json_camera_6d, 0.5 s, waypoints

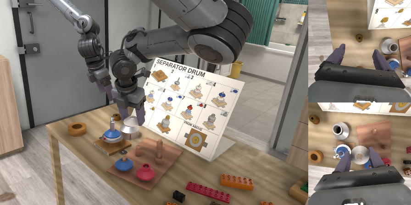R -71 52 856, 9 77 63, 87 24 -42, 55. L -196 -38 1067, 22 81 55, 55 37 -75, 84. Base. Camera 537, 6 -91 -40
{"right": {"position": [-0.071, 0.052, 0.856], "rotation": [0.477, -0.588, 0.653, 0.874, 0.244, -0.419], "gripper": 0.055}, "left": {"position": [-0.196, -0.038, 1.067], "rotation": [0.807, -0.465, 0.363, 0.549, 0.367, -0.751], "gripper": 0.084}, "base": [0.000, 0.000, 0.000]}

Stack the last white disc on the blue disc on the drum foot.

{"right": {"position": [-0.145, 0.028, 0.895], "rotation": [0.469, -0.585, 0.661, 0.879, 0.236, -0.414], "gripper": 0.050}, "left": {"position": [-0.197, -0.039, 1.067], "rotation": [0.807, -0.466, 0.363, 0.549, 0.367, -0.751], "gripper": 0.084}, "base": [0.000, 0.000, 0.000]}
